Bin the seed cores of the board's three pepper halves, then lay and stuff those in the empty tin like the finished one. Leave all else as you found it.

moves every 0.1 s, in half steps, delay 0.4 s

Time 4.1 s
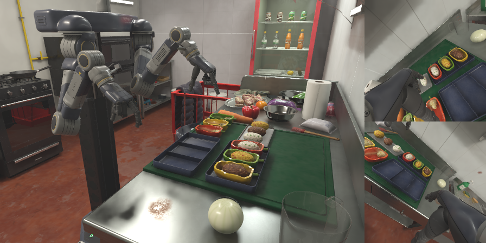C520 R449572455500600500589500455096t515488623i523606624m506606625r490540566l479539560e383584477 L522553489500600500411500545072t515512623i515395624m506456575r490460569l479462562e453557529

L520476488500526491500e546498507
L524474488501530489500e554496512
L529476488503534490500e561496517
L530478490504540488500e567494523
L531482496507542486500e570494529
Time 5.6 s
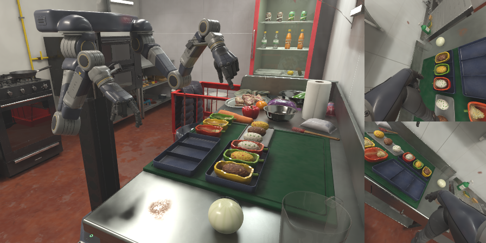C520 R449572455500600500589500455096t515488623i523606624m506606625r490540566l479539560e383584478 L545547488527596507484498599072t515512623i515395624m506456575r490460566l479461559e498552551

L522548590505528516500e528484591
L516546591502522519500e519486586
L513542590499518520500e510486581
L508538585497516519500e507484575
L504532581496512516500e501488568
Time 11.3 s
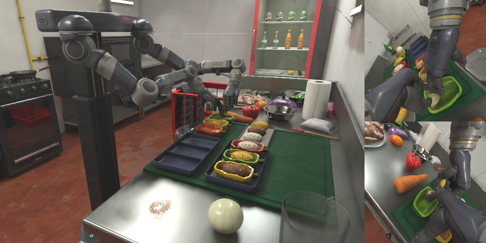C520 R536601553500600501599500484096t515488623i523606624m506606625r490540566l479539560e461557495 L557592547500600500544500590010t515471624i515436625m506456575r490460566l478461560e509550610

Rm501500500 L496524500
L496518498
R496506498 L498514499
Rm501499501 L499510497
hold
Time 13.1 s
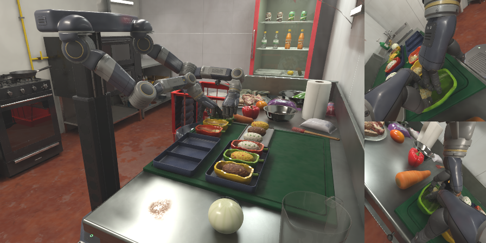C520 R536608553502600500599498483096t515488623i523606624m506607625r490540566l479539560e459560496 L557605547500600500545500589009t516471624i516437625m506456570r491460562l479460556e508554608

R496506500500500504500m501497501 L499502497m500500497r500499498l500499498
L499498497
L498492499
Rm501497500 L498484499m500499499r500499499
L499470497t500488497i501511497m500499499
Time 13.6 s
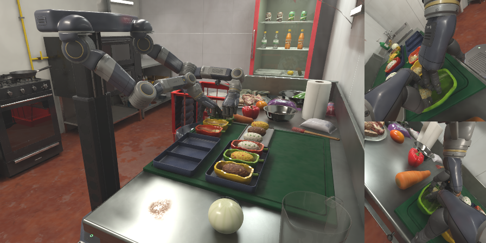C520 R536607553502600500599498483096t515488623i523606624m506607626r490540566l479539560e459560496 L557605547500600500545500589009t516471624i516437625m506456565r490459558l479459553e508554608

R494504499 L503458495t500492498i500507498r500499499
R496494500 L505450496t500494498i500505498
R496482498 L505450496m500500501r499499501
R498482499m500499500 L499468497l500500501
Rm499502500 Lm500501502r500500501
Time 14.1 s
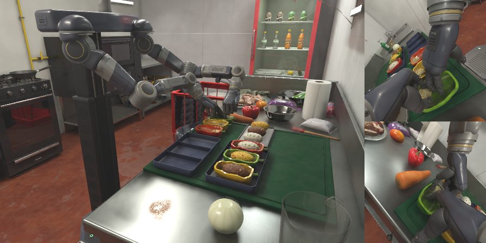C520 R536608553502600500599498483096t515488623i523606624m507606625r490540566l479539560e459559496 L558600547500600500545500589009t515470625i515436625m507455563r490458556l478459551e508553609

hold
hold
hold
hold
R495498497
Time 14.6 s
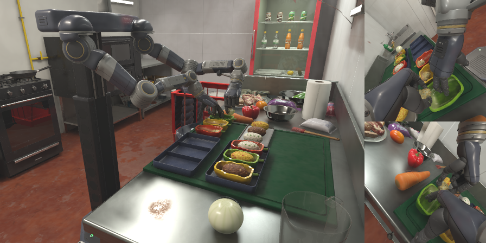C520 R536605553500600500599500483096t515488623i523606624m507606626r490540566l479539560e459559496 L559592546500600500545500589010t515470624i515436625m507456565r490458557l478459552e510550609

L496500498
hold
R496498498
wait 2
R498472499 L509490527
R497446496500502500500e514480494 L517482558500498500500e503480524
R488440476e509486473 L519480582501492498500e494482542
R474448451500502500500 L516482596503488495500
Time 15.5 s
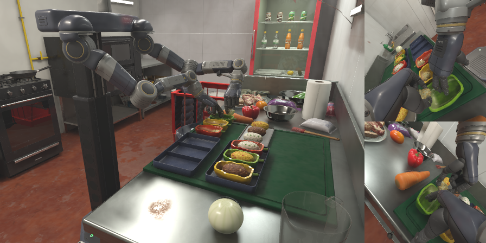C520 R536605553500600500599500483096t515488623i523606624m506606626r490540566l479539560e459559496 L559592546500600500545500589009t515470624i515436625m507456565r490458557l478459552e510550609

R464470430 L505486601505482491500
R459492418500498500500 L494490600504476488500i501507499
R462500429 L484494597504470488500
R471502452 L479498595505468487500t501492498i502509498m500499499e432526562
R485502477 L477500594505468485500t501490498i502510497r500500499l501500499e429524556
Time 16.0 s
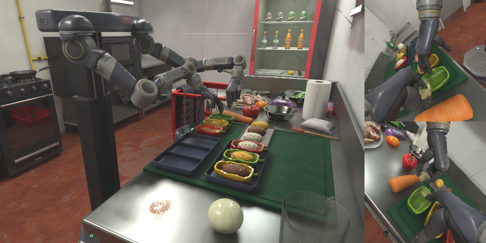C520 R534593548500600500598500482096t515488623i523606624m506606626r490540566l479539560e460557490 L564589564502600501540498592009t515470624i515436625m507456565r490458557l478459552e508547618

R495500493 L477502594505468487500t501489497i502511496m500499499e428524544
L477502594505466487500t501487497i501512496m500500499r500499499e431526534
L478500592506466488500t501485496i501513496e432524528
L477500589506468488500e434522520
L478502592505468485500e435522514
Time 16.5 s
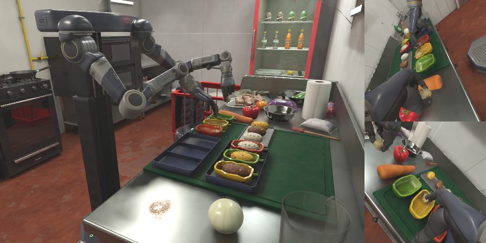C520 R526592532501600501599499483096t515488623i523606624m506606626r490540566l479539560e451564478 L561588591514599507512491599009t515470624i516436625m507455564r490458557l478459552e491554636

L477506594505466485500t502486496
L477510594505466487500t502489497i502511497
L479514595505468487500t502487496i502512496e454538476
L478520596507468486500t501488497i502511497e467550454
L477528594506470488500t500490497i501510497r499500499e479550444
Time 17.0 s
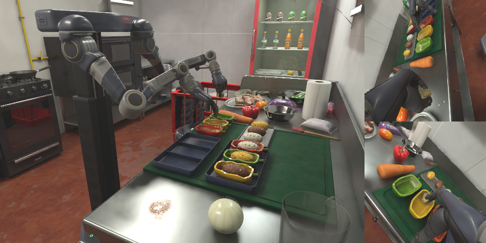C520 R526593532500600500599500483096t515488623i523606624m506606626r490540566l479539560e451564478 L555589618523596517479488597008t515470624i515437625m507455563r490457556l479459551e471561643

L477534594506470488500t501489497i502511497e490542445
L478542592505472489500t501487496i502512496e498536447
L480546588505474489500t501486496i502513496e505528451
L482552585505474489500e510520458
L481558582505476489500e513514466
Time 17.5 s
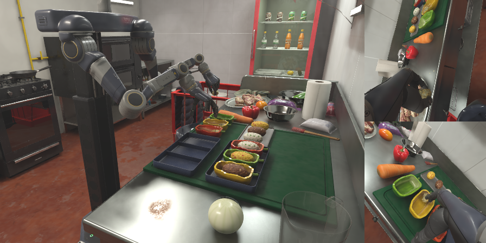C520 R526593532500600500599500483096t515488623i523606624m506606626r490540566l479539560e451564478 L550594646528591529448489585009t515470624i515437625m507455563r490457556l479459551e458573635

L482562580505478491500e508508484
L483564577503480490500
L483564577503480490500
L483566577505480491500
L484566575505482491500
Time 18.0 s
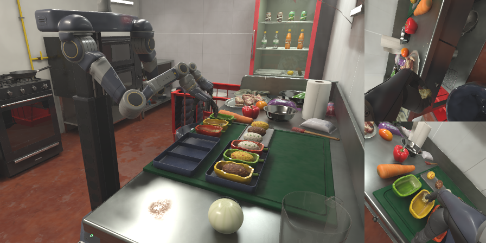C520 R526593532500600500599500483096t515488623i523606624m506606626r490540566l479539560e451564478 L545608672528587540427492568008t515470624i516437625m507455563r490457556l478459551e459580622

L485564573505482491500
L489552562504484493500
L492538543503488495500
L495518522
Lt502488497i502511497
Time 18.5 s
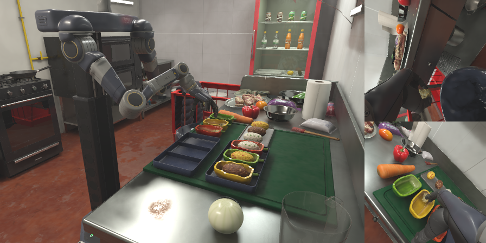C520 R526593532500600500599500483096t515488623i523606624m506606626r490540566l479539560e451564478 L540627694527584547415497553008t515470624i516437625m507455563r490457556l478459551e460578625

Lt502490497i501509497l500499500
Lt501494499i500505499
L498498499m500500501r500500501l500500501
hold
R498514499 Lt500497499i500503499
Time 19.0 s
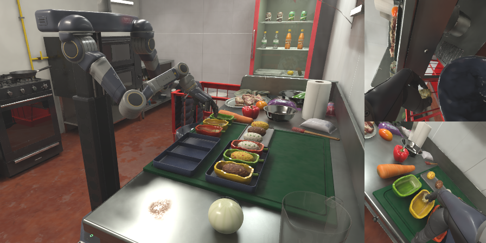C520 R526593532500600500599500483096t515488623i523606624m506606626r490540566l479539560e451564478 L539636704525582551411500545009t515470624i516437625m507455563r490457556l478459551e463575630

R500544500e493508501 Lt500500499i500501500m500500499r500500499l500500499
R499560502 L498496499t500502500i500499500
R498554499 Lt500503500i500498500
R496542500500500500500 L498486486500502500500t500504500i500496500
R495528502 L501468462499508502500t500506500i500495500m500501504r500501502l501501502
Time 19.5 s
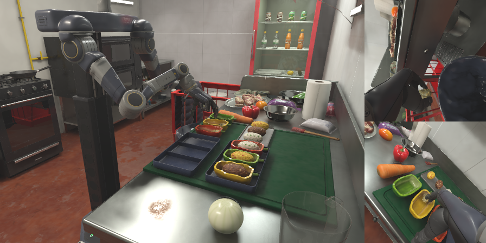C520 R526594532500600500599500483096t515488623i523606624m506606626r490540566l479539560e451565478 L539636704525582551411500545009t516470625i515436625m507455564r490457557l478458552e463575630

R493518501 L504454439497512505500m500501507r500501504l501501503
L507440425499516506500i500497500m500502507r500503505l501502506
L507436416498518508500m500500506r500501506e495520462
Rm500499500 L507436416496518507500m500500504l500500503
L509436417496518507500r500499503l500500502
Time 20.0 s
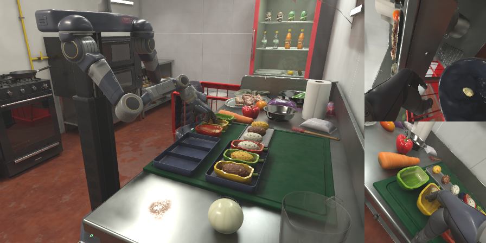C520 R526607533500600500599500483096t515488623i523606624m506606626r490540566l479539560e447568478 L539633700526582550412499547016t516475624i515431625m507456564r490458556l478459551e462577627

L509436417495520509500t499500500m499500502r500500502
L508436414495520509500r500500502l501500501
L509438412496520507500l501500501
Rm500499501 L508444410497520510500r500500501
L510448406496522512500
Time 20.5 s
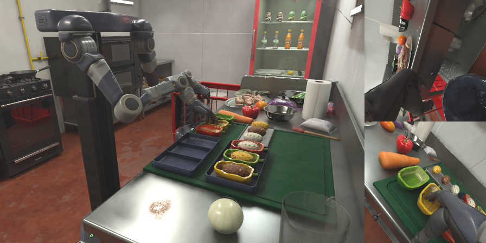C520 R526608533502600500599498483096t515488623i523606624m506607625r490540566l479539560e447569478 L541616678528585544421494561020t516478624i515428625m507457573r490459564l478460558e459582618

L510452406495524509500
L510458404495526509500
L510464402495528511500e516490517
Rm500499501 L511468400495528513500
L509474399495528513500
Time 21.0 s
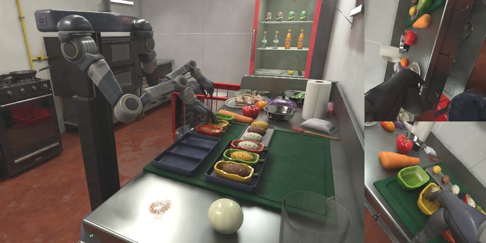C520 R526608533502600500599498483096t515488623i523606624m506607625r490540566l479539560e447569478 L544600653528589537435490575020t515478624i515428625m506457574r490459566l479460559e460583615

L510478397494530512500
L511484398494532512500
L511490398495532513500
L511494395495532513500
Rm501499501 L511496395494532512500
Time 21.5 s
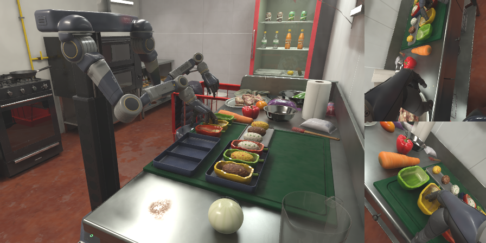C520 R526608533502600500599498483096t515488623i523606624m506607625r490540566l479539560e447569478 L547591625526593526458487590020t515478624i515428625m506457574r490459566l479460559e466580618

L512496396494532512500
L512494396495532513500
L511496395495532513500
L511496395494532512500e557468480
Rm500499501 L511496395494532512500
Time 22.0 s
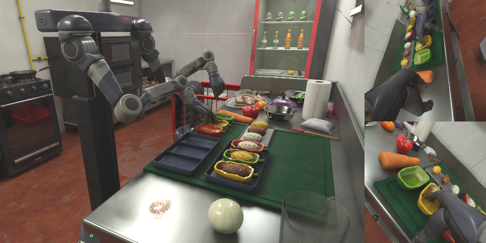C520 R526607533502600500599498483096t515488623i523606624m506607625r490540566l479539560e447569478 L550588595520597514490488599020t515478624i515428625m506457574r490459566l479460559e478576617

L510496397496530512500
L506500395495528511500
L498502394495526511500
L488508395496520507500
L477514399497514505500
